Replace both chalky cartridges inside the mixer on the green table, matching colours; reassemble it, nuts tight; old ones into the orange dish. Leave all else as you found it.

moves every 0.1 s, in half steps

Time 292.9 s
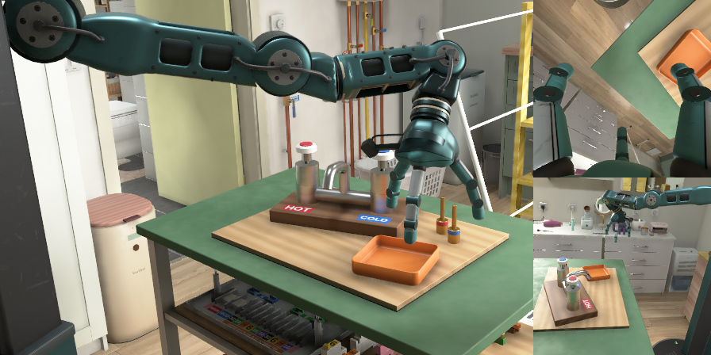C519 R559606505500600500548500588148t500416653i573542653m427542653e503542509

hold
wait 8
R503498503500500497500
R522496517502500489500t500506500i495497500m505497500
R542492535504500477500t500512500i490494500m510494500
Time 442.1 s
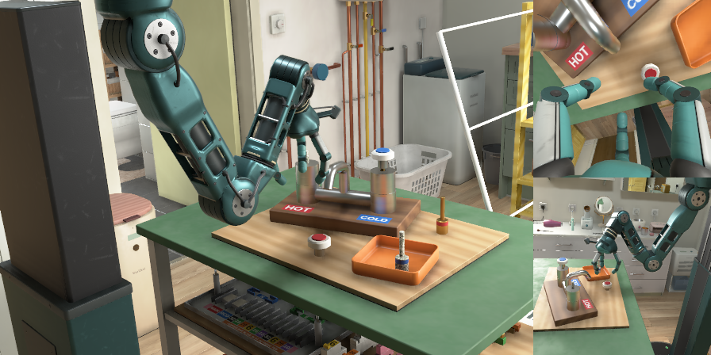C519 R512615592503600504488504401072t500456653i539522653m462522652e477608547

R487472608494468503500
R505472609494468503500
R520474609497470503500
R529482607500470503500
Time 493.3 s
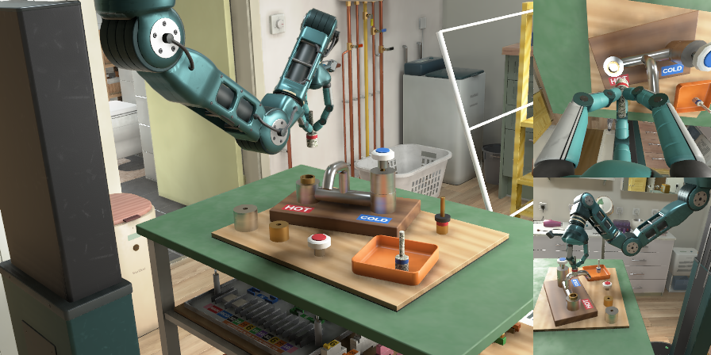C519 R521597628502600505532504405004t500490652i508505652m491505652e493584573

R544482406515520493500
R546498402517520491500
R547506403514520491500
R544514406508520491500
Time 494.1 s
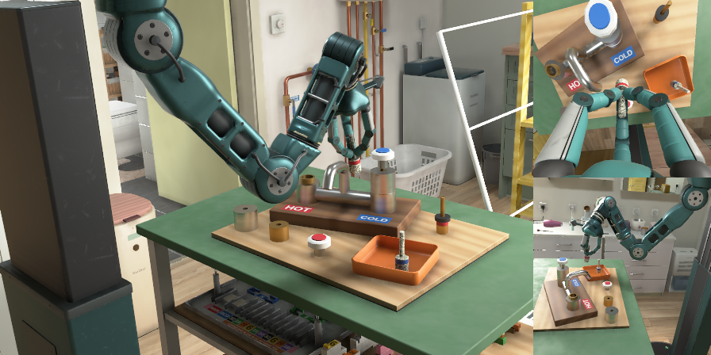C519 R541604588513598513504513401004t500490652i508505652m491505652e496599546

R544546417490520510500
R542552420487520513500
R540556425486520514500
R533562435487518513500
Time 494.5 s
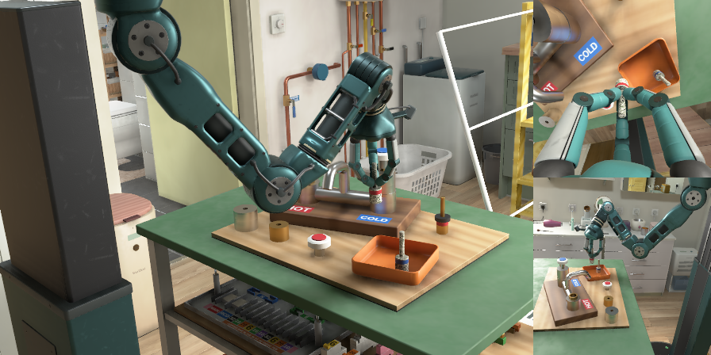C519 R549613573505600505490505401004t500490652i508505652m491505652e497600538

R526564447492516511500
R517562466494514506500
R510554482499510501500
R503542494500506500500
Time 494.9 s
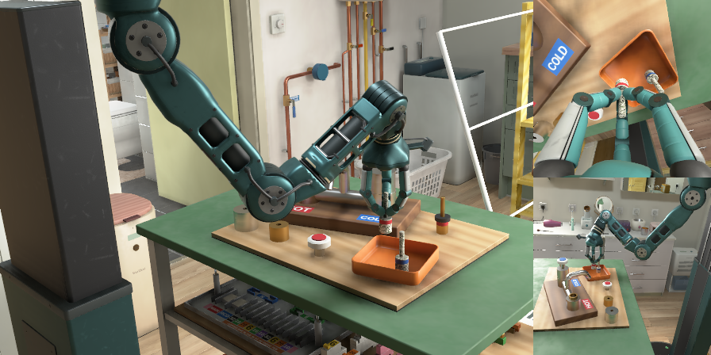C519 R553628565499600501480500402004t500490652i508505652m491505652e494603533

R500528500
R499514501499500499500
hold
hold
R500498500
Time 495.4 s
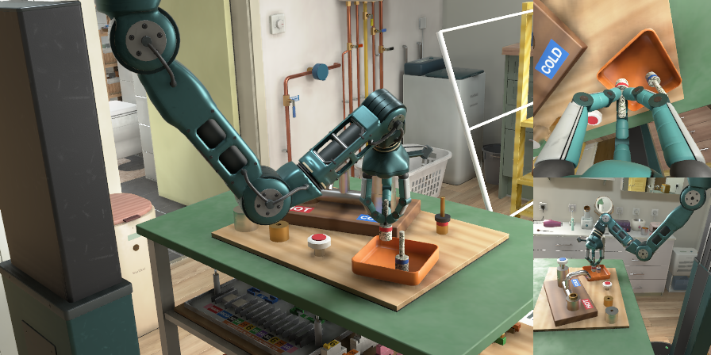C519 R553630565500600500479500402004t500490652i508505652m491505652e492604533

R500500500
R500512500
R500526500
R500536500
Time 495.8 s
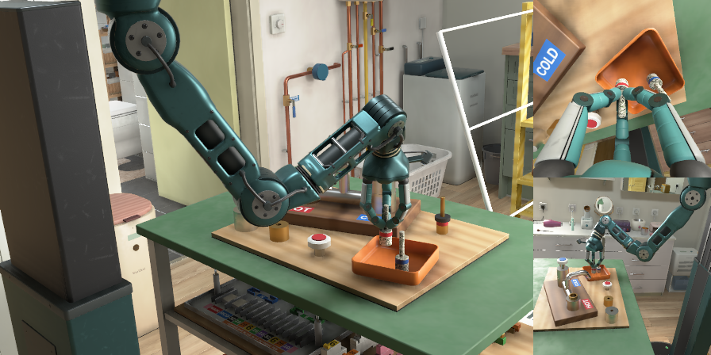C519 R553634565500600500479500402004t500490652i508505652m491505652e491604533

R500538500
R500534500
R500524500
R500512500
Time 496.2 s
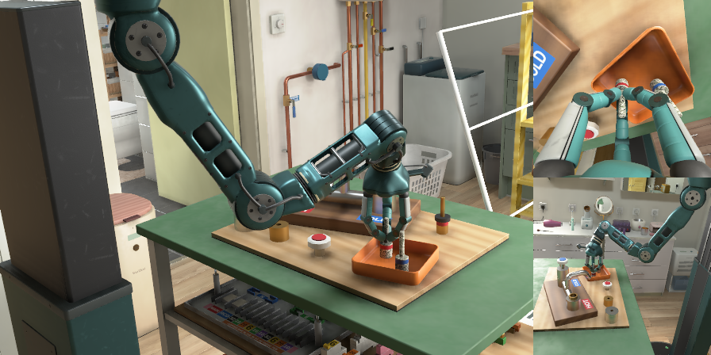C519 R553641565500600500479500402004t500490652i508505652m491505652e489606532

hold
hold
R500500500t500509495i487493492m512493493
R500502500t500503499i495497498m504497498
Rt500499500i501500500m499500500
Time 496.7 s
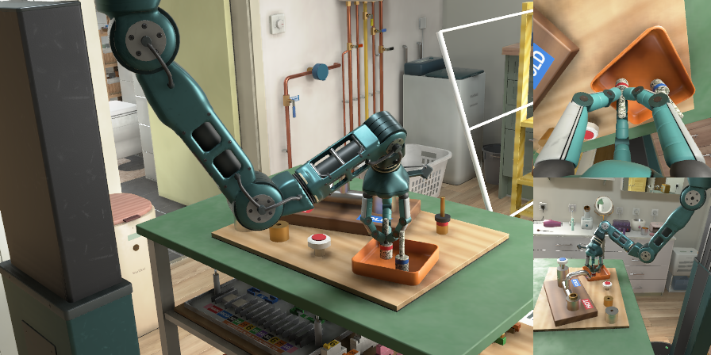C519 R553641565500600500479500402005t500489652i509505652m490506652e489606532

R500498500t500499500i501501500
R500484500t500498500i502501500m499501500
R501466501t500498500m498501500
R501448501t500495500i505503500m495503500
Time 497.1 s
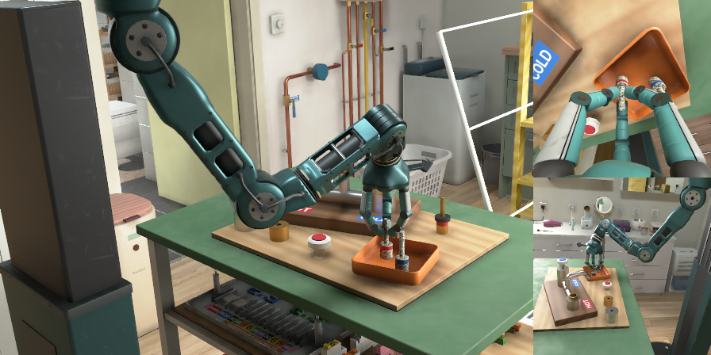C519 R553636565500600500479500402010t500486652i511506652m488507652e490605532

R503434503500504500500t500490500i509505500m491505500
R517426514500516500500
R536426529500526500500i506503500
R559450546500532500500
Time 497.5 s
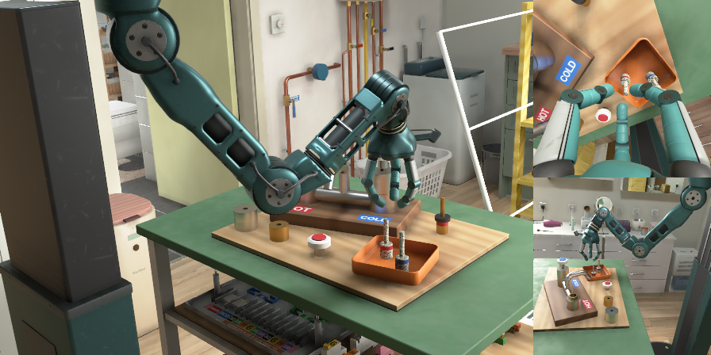C519 R558621569500600500467500406029t500477652i519511652m480511652e497600536

R576480560500534500500
R583502567500534500500
R584510568500534500500
R578514563501532499500
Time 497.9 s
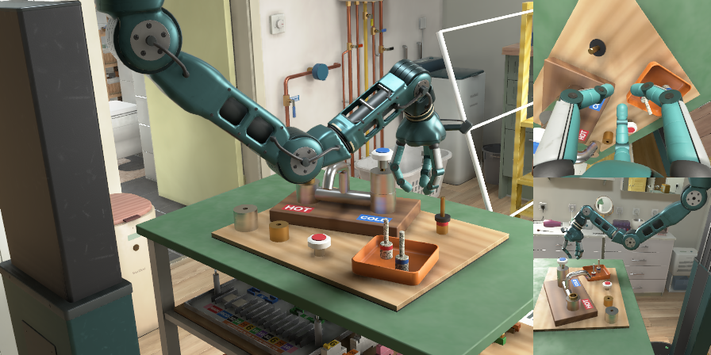C519 R575621583499600500444499417030t500477652i520512652m480512652e508590544

R573516557500530497500
R560520547500524497500
R547520538500518497500
R529522522
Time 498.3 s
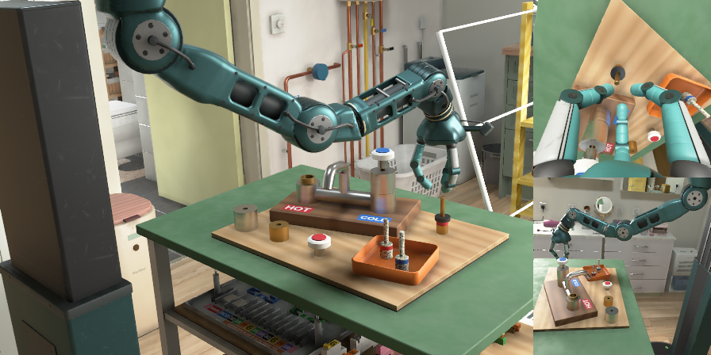C519 R587625592499600500432499427030t500477652i520512652m480512652e515578552

R516520510
R506514503501500499500
hold
hold
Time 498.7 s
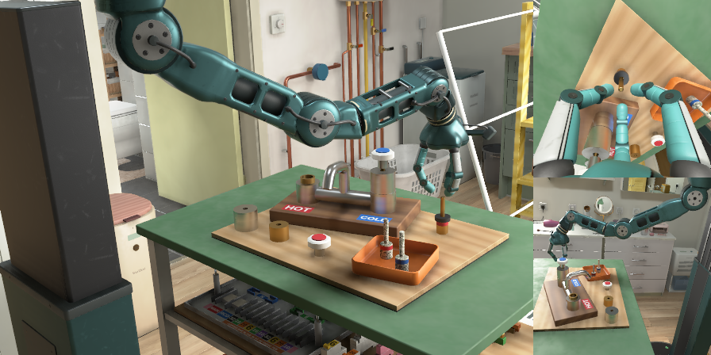C519 R588627593500600500432500427030t500477652i520512652m480512652e516575552

hold
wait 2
R500502500
hold
hold
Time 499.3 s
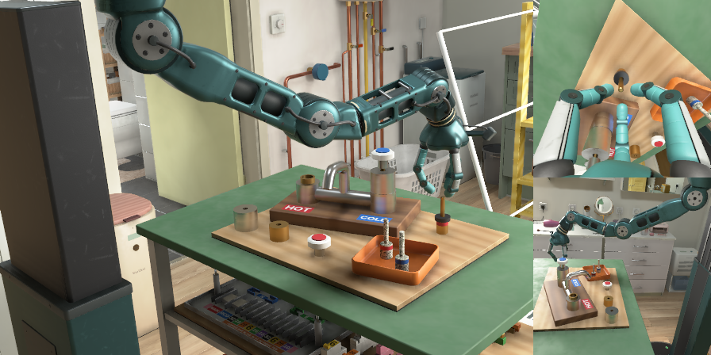C519 R588628593500600500432500427030t500477652i520512652m480512652e516576552

R501500501
hold
hold
R500514500t500501500i499499500m501499500
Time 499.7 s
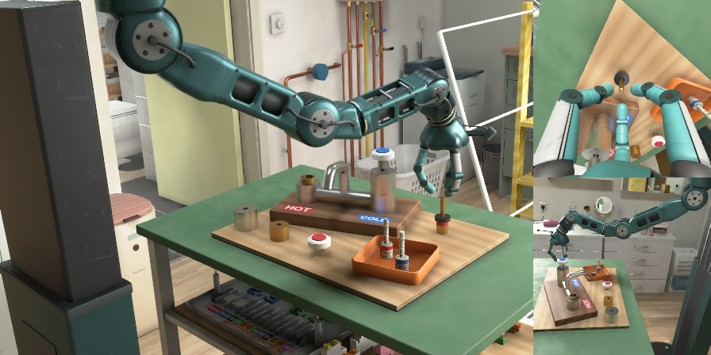C519 R588628593500600500432500427030t500477652i520512652m480512652e516575553

R500530500t500504499i494497498m506497498
R499546499t500502500i498499500m502499500
R500550500t500503499i496498499m504498499
R500546500t500508497i491495496m509495496
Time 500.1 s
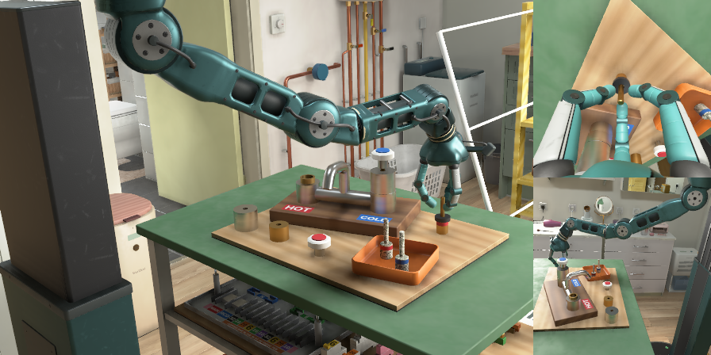C519 R588636593500600500432500427023t500480652i517510652m483510652e516576552

R500534500t500501500i498499500m502499500
R500520500t500497502i503502502m497502502
hold
Rt500498501
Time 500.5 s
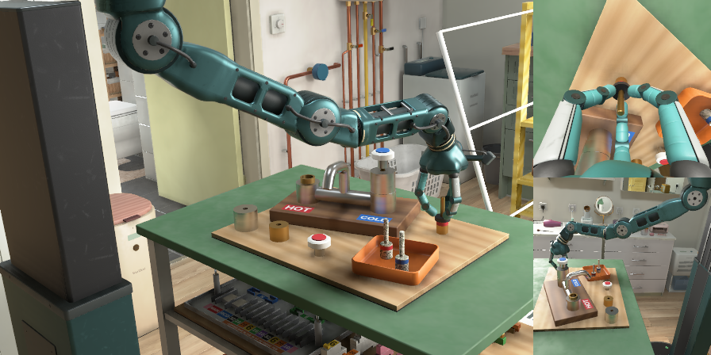C519 R588641593500600500432500427022t500480653i517510652m483510652e516575553

hold
Rt500503500i498499500m502499500
Rt500505500i496497500m504498500
Rt500505500m504497500
Rt500505500i495497500m504497500
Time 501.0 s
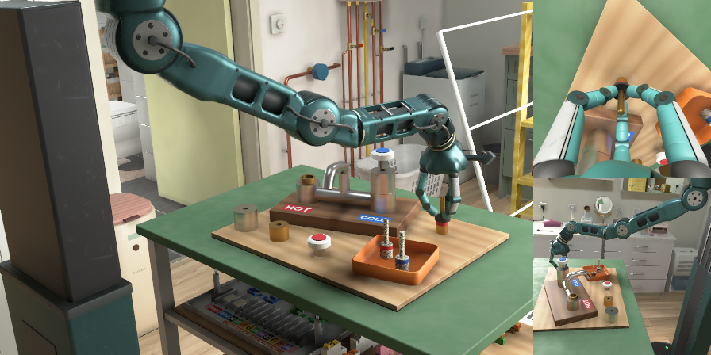C519 R588641593500600500432500427016t500484653i514508653m486508653e516575553

Rt500505500i495497500m505497500
Rt500505500i495497500m505497500
Rt500506500i495497500m505497500
Rt500502499i498499499m502499499
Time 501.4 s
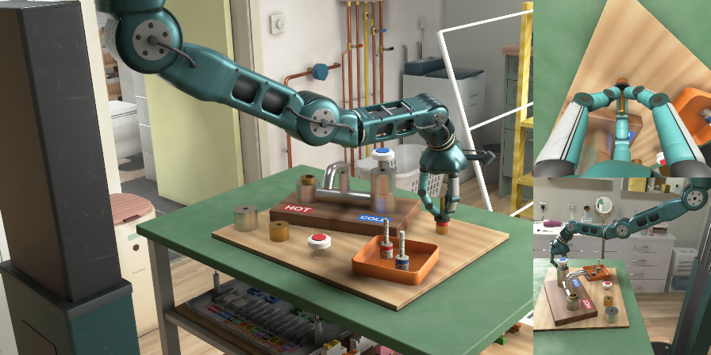C519 R588641593500600500432500427006t500489654i510506653m490506654e516575553

Rt500505497i494497496m506496496
Rt500508495i490494493m510494493
Rt500509495i488493493m512493493
Ri489494493m511494493
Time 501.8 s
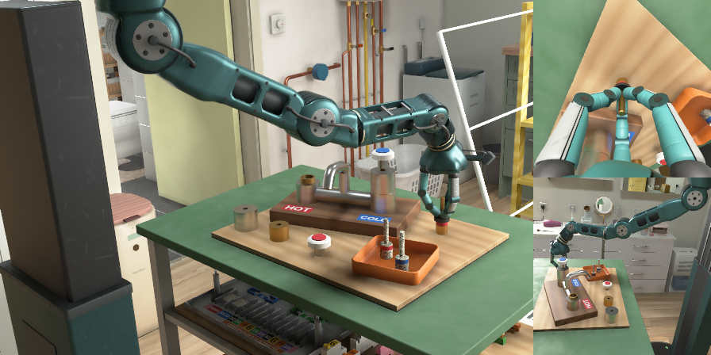C519 R588641593500600500432500427004t500489652i509505652m491505652e516575553

hold
hold
R500482500
R500462500
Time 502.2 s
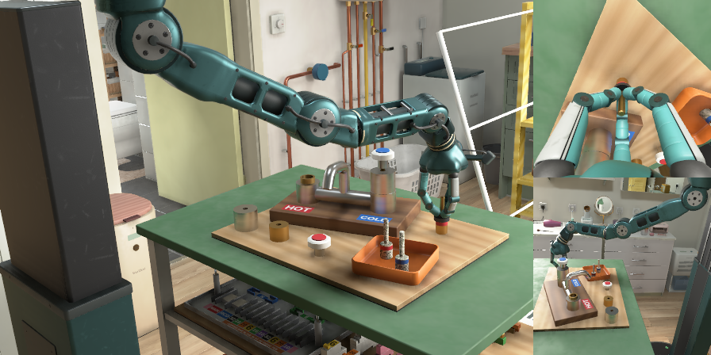C519 R588640593500600500432500427004t500489652i509505652m491505652e516575553

R500442500
R499428499
R500408500
R497396503500498500500
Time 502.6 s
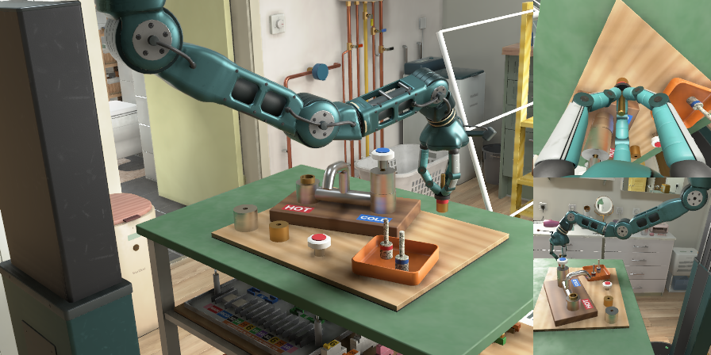C519 R588625593500600500432500427004t500489652i509505652m491505652e516575552

R490396518500486500500
R479408538499470501500
R465436567499462501500
R454464590500460500500
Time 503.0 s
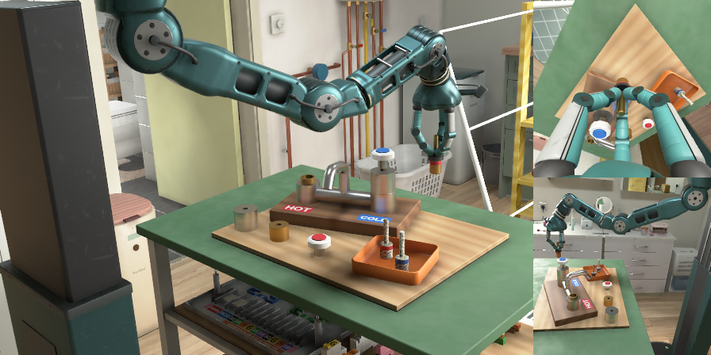C519 R584606601500600500446500416004t500489652i509505652m491505652e518568557

R449488601500460500500
R446498601500462500500
R439502594500462500500
R430502586500462500500
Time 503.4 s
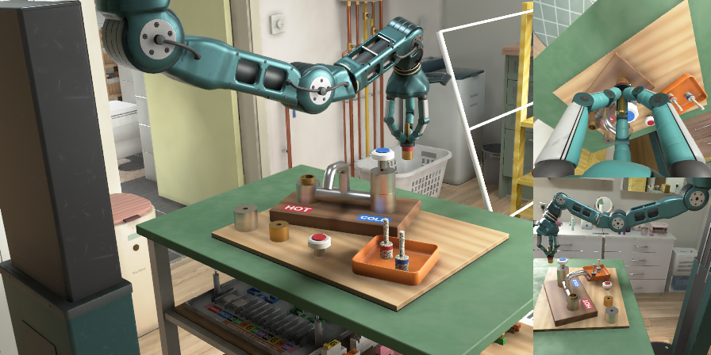C519 R574605619500600500468500405004t500489652i509505652m491505652e515563568

R417502573501462501500
R407502560501462501500
R399504541500462500500
R391504525500462500500
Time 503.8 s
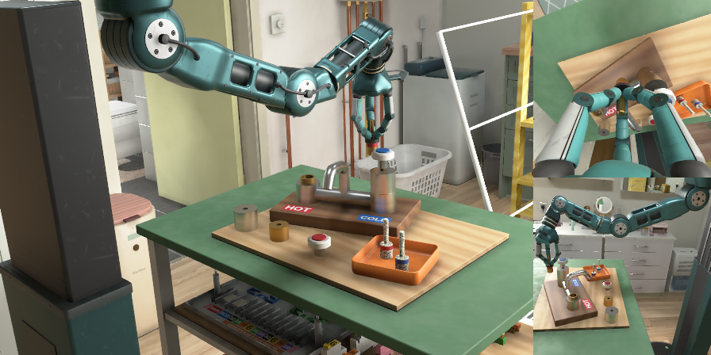C519 R553606635500600500499500400004t500489652i509505652m491505652e507568574

R388502511501460501500
R388502503501460501500
R392508498499464501500
R401516498499468501500
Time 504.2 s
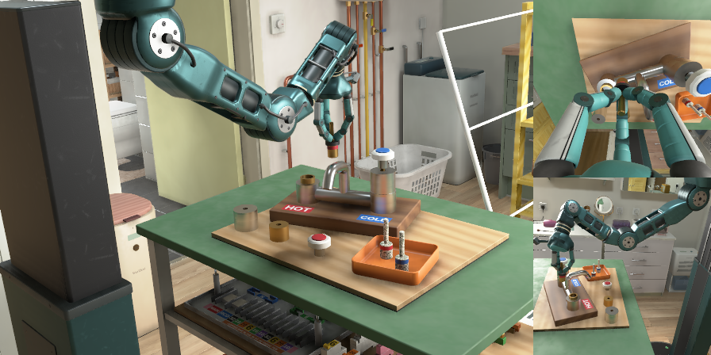C519 R530607636501600500527500404004t500489652i509505652m491505652e496580575

R422526499499472501500
R446532501499478501500
R473532499
R490528499
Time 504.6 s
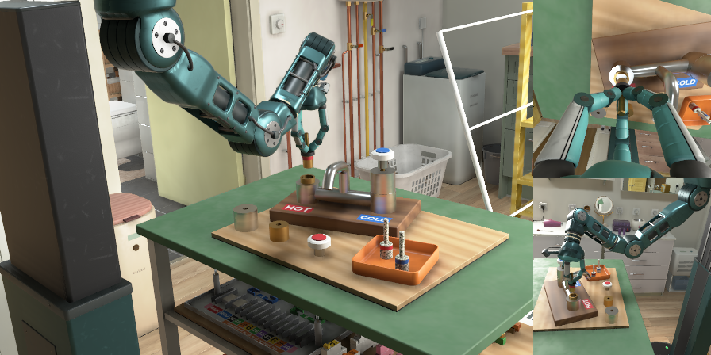C519 R518612636501600500542500409004t500489652i509505652m491505652e489586574

R500516500
hold
hold
hold
R500504500
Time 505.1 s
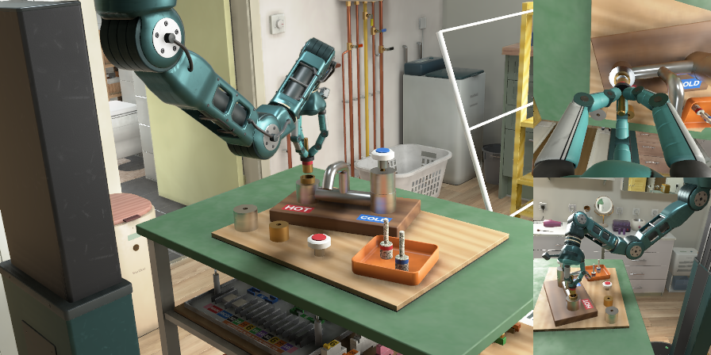C519 R517615636500600500542500409004t500489652i509505652m491505652e489587573

R500508500
R500510500
R500508500
R500508500
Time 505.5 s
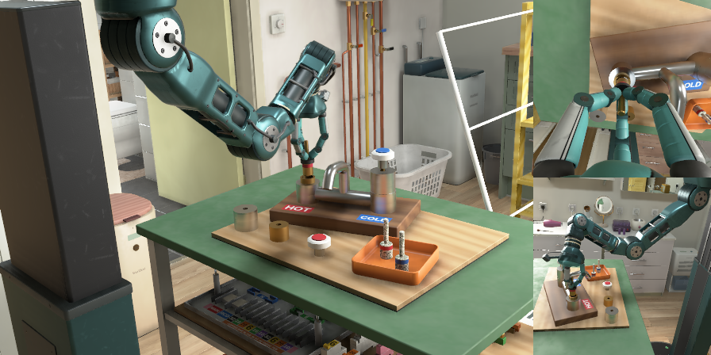C519 R518617636500600500542500409004t500489652i509505652m491505652e489587573

R500508500
R500510500
R499512499
R500514497
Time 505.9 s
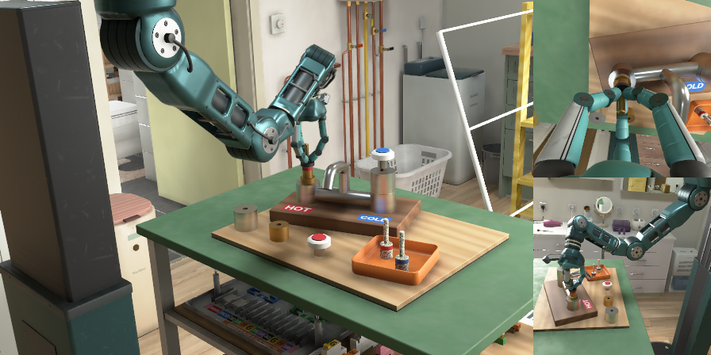C519 R517619636500600500542500409004t500490652i509505652m491505652e488588572

R500516497
R501514499
Ri490494494m510494494
hold
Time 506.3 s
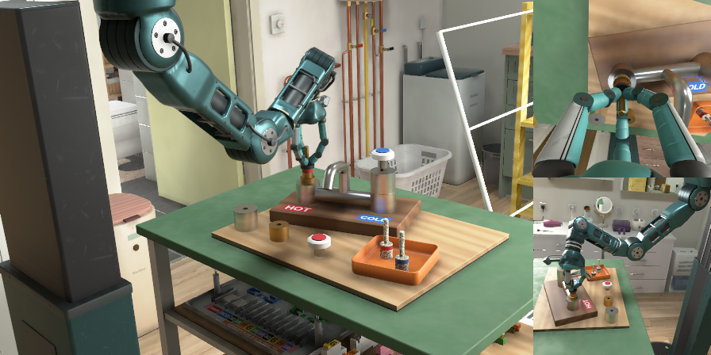C519 R517620636500600500542500409004t500490652i509505652m491505652e488589572

hold
R501516499
R500526497
R500530497
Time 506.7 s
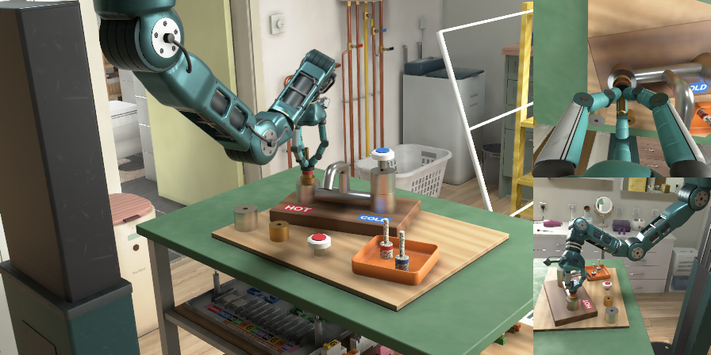C519 R517622636500600501542500409004t500490652i509505652m491505652e488589571

R501530499
R501522499
hold
hold
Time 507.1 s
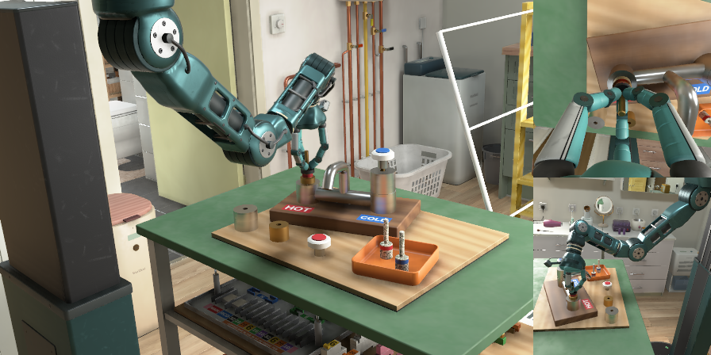C519 R517623636501600501542501409004t500490652i509505652m491505652e487590571

R501532499
R501540499
R501550499
R501558499
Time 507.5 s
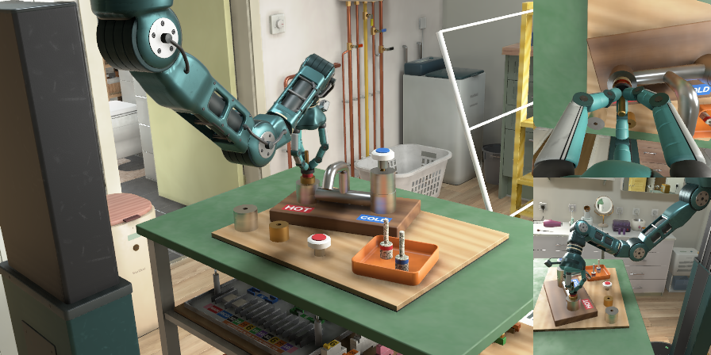C519 R517623636501600503542502409004t500490651i509505651m491505651e487590571

R501560499
hold
hold
R507510513499500501500t500504499i495497498m505497498
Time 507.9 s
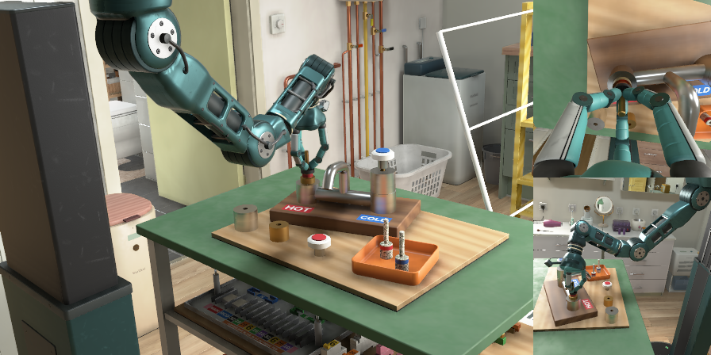C519 R517623636501600503542502409004t500490651i509505651m491505651e487590571

Rt500500501i500500501m501500500
Rt500500499i499500500
hold
Rt500501499m501499500
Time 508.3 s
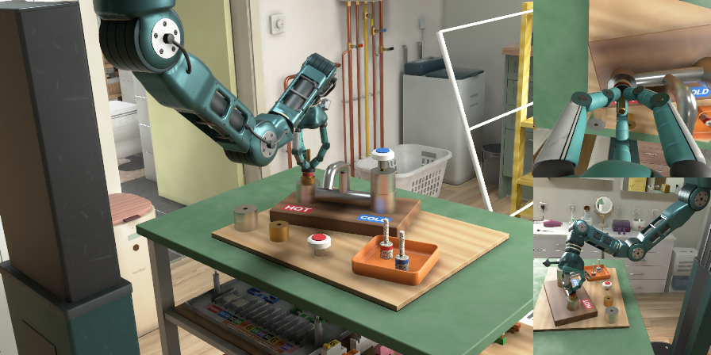C519 R518623637501600503542502409006t500488651i509505652m490506650e488590571

hold
hold
R500512500496500501500t500499500i500500501m498501501
R499510496493500501500t500502499i496498498m502499500
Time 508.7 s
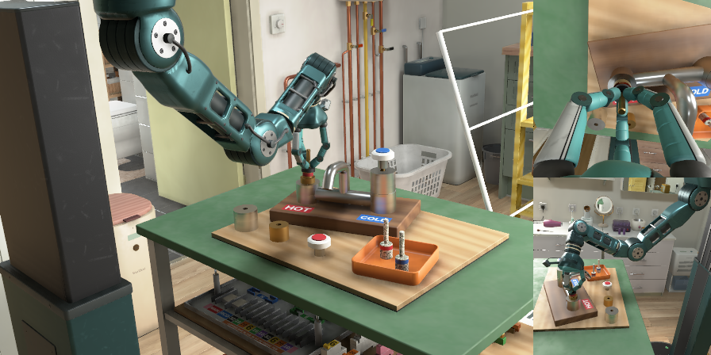C519 R518623637501600502542501409007t500488651i509505652m489506650e488589571

R497512494t500506498i492495496m506497498
R496514493t500507497i491495495m508495496
R497518494
R499522496
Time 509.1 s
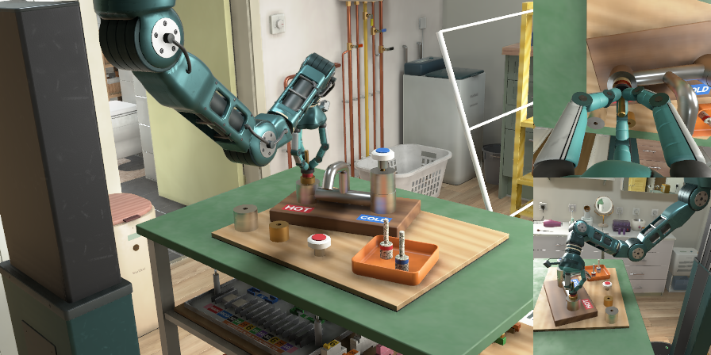C519 R518623636501600501542500409005t500490651i508505651m489506651e487590571

R500528497
R499532499
R499534499
hold
hold
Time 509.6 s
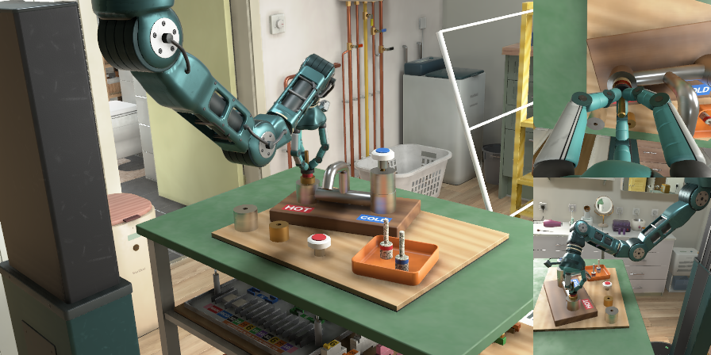C519 R518623636501600502542501409004t500490650i508505650m489506650e487590571

R500522500t500503499i496498498m504498498
R500514497t500500501i500500501m501500500
R499512499t500499500i501500500m499500500
R499512499t500498500i502501500m499501500
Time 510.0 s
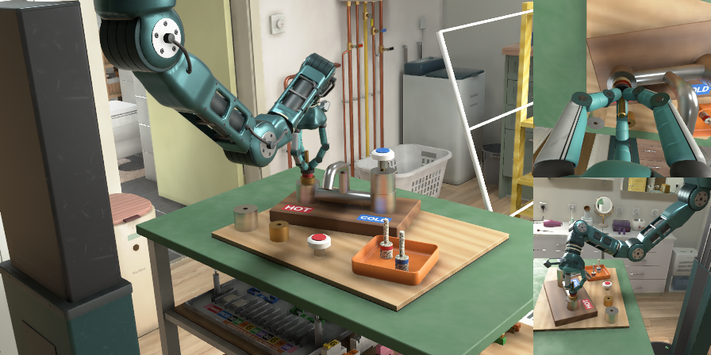C519 R518623636501600501542500409006t500490650i509505651m489507650e487590571

Rt500497500i502501500m498501500
Rt500496500i503502500m497502500
Rt500488501i511506501m490506501
Rt500478502i519511502m482511502
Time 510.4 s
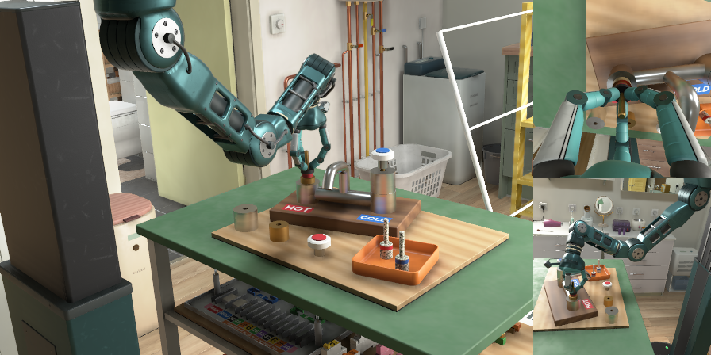C519 R517624636501600500542500409017t500483650i513508649m485509649e487590571

Rt500470503i527515503m474515503
Rt500480502i529517502m472516502
Rt500493501i511506501m490506501
Rt500501500i500500501m502499500
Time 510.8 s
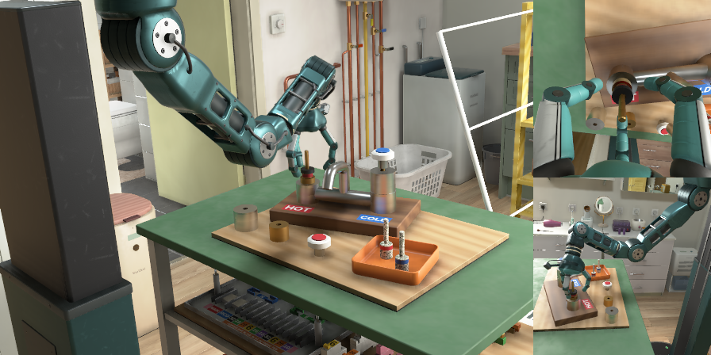C519 R517625636500600500542500409072t500459653i539523652m460523652e487590571

R501490499
R500476500i496498500
R501460501
R500444500
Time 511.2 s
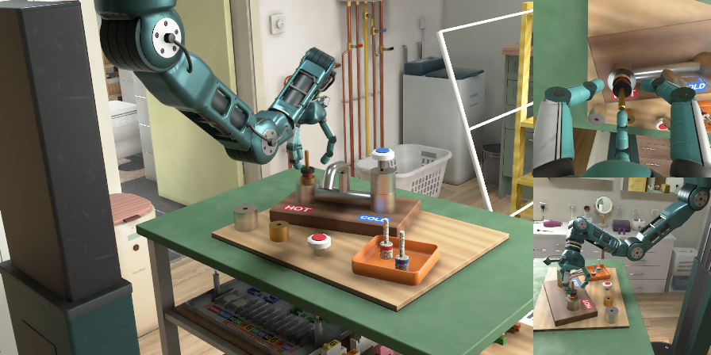C519 R518619636500600500542500409062t500461652i534520653m466520652e488589572

R494438489500502500500
R484440468500508500500
R473468448500510500500
R464514431499510501500
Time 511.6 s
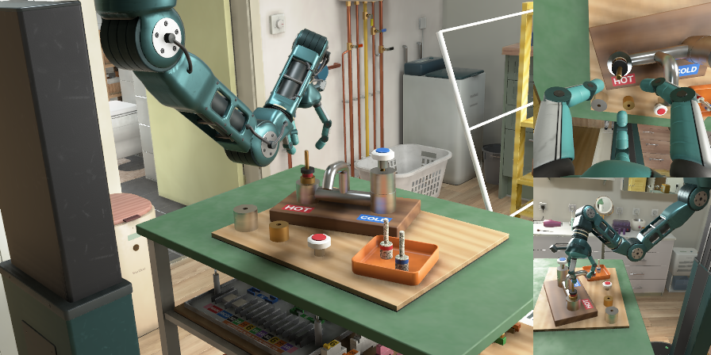C519 R513610629501600501537500407062t500461652i534520653m466520652e488590571

R461550423499512501500
R461562423499512501500
R461564425499512501500
R462566427497512500500
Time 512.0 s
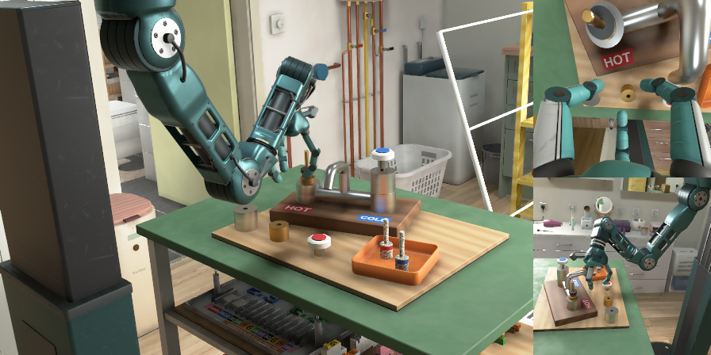C519 R505622612500600500529500404062t500461652i534520653m466520652e478603557

R465568433499510499500
R470566440500510500500
R475560454499508501500
R484556468499506501500
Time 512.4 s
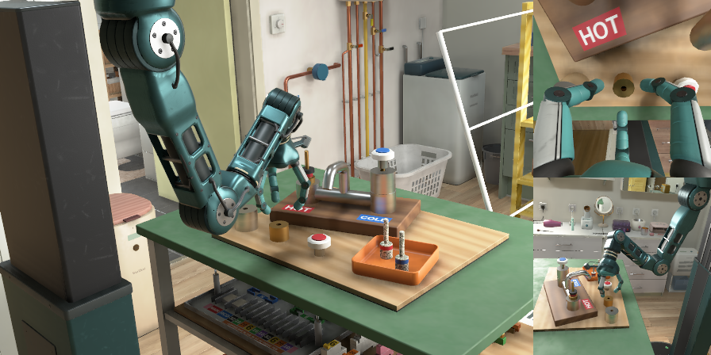C519 R499635601500600500522500403062t500461652i534520653m466520652e467612542

R493546482500504500500
R497536492
R499522499
hold
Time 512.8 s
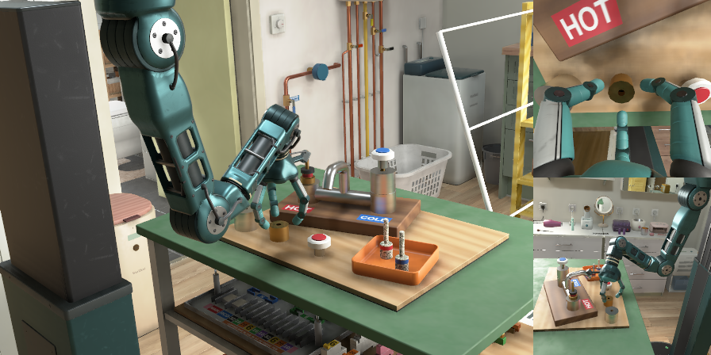C519 R499642599500600500521500402062t500461652i534520653m466520652e463613537

hold
hold
R499512501
R499524501
R497530500
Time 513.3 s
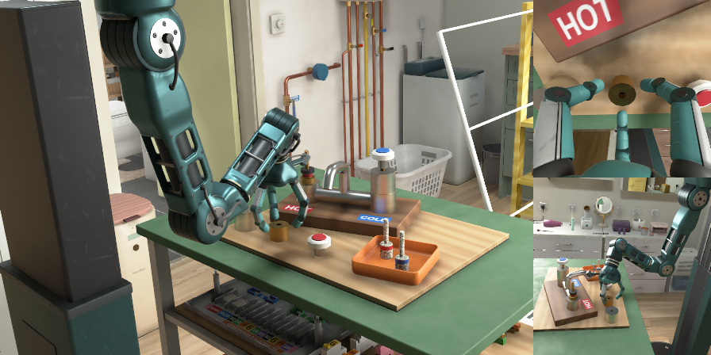C519 R498645599500600500521500402062t500461652i534520653m466520652e463614537

R499526499
R500516500
hold
hold
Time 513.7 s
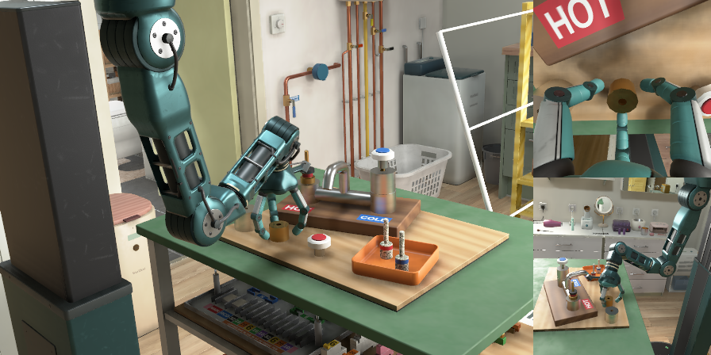C519 R498648599500600500521500402062t500461652i534520653m466520652e462614535

hold
Rt500505500i496497500m504498500
hold
Rt500505500i495497500m504498500
Rt500504500i496497500m504498500
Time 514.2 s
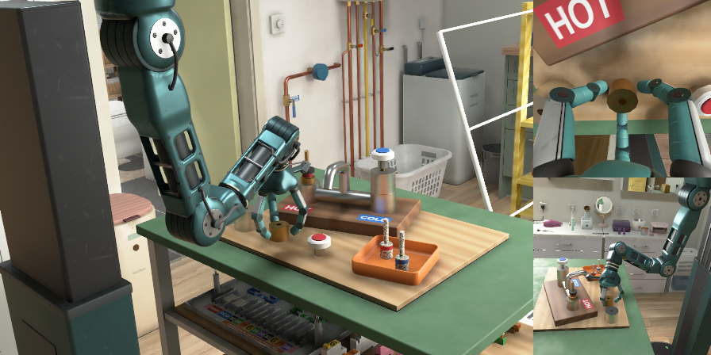C519 R498648599500600500521500402052t500466652i529517653m470517652e462614535

Rt500504500i496497500m504498500
Rt500504500i496497500m504498500
Rt500504500i496497500m504498500
Rt500504500i498499500m504498500
Rt500499500i500500499m501500500
